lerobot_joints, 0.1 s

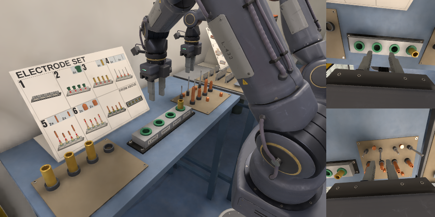R joints -10 38 -7 77 -17 67 11, 549 -206 141, 0 0 -100, 0 -100 0, 26. L joints -13 35 7 90 -26 65 32, 488 104 142, 0 0 -100, 0 -100 0, 42. Torso joints 528. Base. Camera 73 574 448, 55 -67 -50, -77 -64 0
{"right_j1.pos": -9.7, "right_j2.pos": 37.8, "right_j3.pos": -7.1, "right_j4.pos": 77.4, "right_j5.pos": -17.0, "right_j6.pos": 67.4, "right_j7.pos": 10.7, "right_grip.pos": 24, "left_j1.pos": -13.1, "left_j2.pos": 34.8, "left_j3.pos": 7.5, "left_j4.pos": 90.0, "left_j5.pos": -25.7, "left_j6.pos": 64.8, "left_j7.pos": 32.5, "left_grip.pos": 38, "t1.pos": 527.8, "forward.pos": 0.0, "left.pos": 0.0, "turn_left.pos": 0.0}

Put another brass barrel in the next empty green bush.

{"right_j1.pos": -9.7, "right_j2.pos": 37.8, "right_j3.pos": -7.1, "right_j4.pos": 77.4, "right_j5.pos": -17.0, "right_j6.pos": 67.4, "right_j7.pos": 10.8, "right_grip.pos": 24, "left_j1.pos": -7.8, "left_j2.pos": 32.5, "left_j3.pos": 6.4, "left_j4.pos": 90.0, "left_j5.pos": -25.7, "left_j6.pos": 65.0, "left_j7.pos": 25.8, "left_grip.pos": 38, "t1.pos": 527.8, "forward.pos": 0.0, "left.pos": 0.1, "turn_left.pos": 0.0}
